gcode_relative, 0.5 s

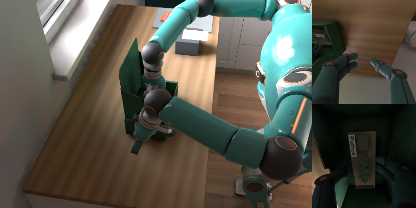R 534 121 52, 0 0 -100, 100 -7 0, 55, tips 0 -37 146, 12 35 147, -12 36 147. L 537 378 151, 31 -20 -93, 11 98 -17, 29, tips 0 24 145, 12 -22 146, -12 -23 146. Base. Camera 363 1001 951, 13 -70 -71, -99 -17 -1

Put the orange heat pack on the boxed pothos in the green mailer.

T1 G91 G1 X-51.3 Y-37.7 Z62.0 A0.0 B0.0 C0.0 S72.2
T1 M100 (thumb) 0.0 -8.6 0.2
T1 M100 (index) 0.0 8.1 0.1
T1 M100 (middle) 0.0 8.1 0.1
T2 G91 G1 X0.0 Y0.0 Z0.0 A0.0 B0.0 C0.0 S29.9
